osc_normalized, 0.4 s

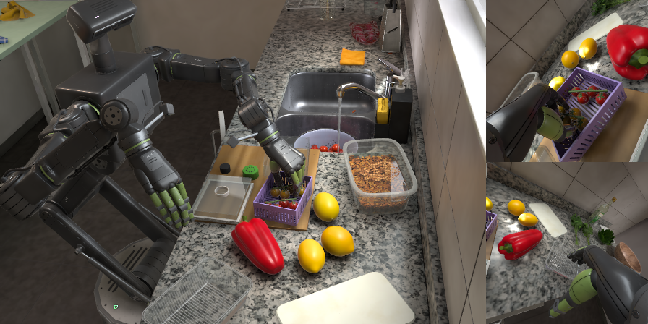R 464 -416 186, 0 1 -100, 91 -42 0, 96, tips 15 -12 123, 21 106 124, 4 106 125, -13 107 122, -28 104 102. L 627 -123 40, 9 -3 -100, -93 36 -10, 16, tips 15 -25 124, 15 -69 125, 6 -43 70, -10 -41 62, -22 -40 57. Base. Camera 969 -1084 859, -36 74 -58, 92 38 -8

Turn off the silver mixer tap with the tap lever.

[0.000, 0.000, 0.000, 0.000, 0.000, 0.000, -1.00, 0.000, 0.000, 0.000, 0.000, 0.000, 0.000, 0.000, 0.000, 0.000, 0.000, 0.000, 0.000, 0.000, 0.000, 0.000, 0.000, -0.001, 0.150, 0.000, 0.000, 0.000, 0.24, 0.000, 0.068, 0.000, 0.000, -0.066, 0.002, 0.001, -0.001, 0.022, 0.000, 0.000, 0.008, 0.002, 0.007, 0.010, 0.000, 0.000, 0.000]
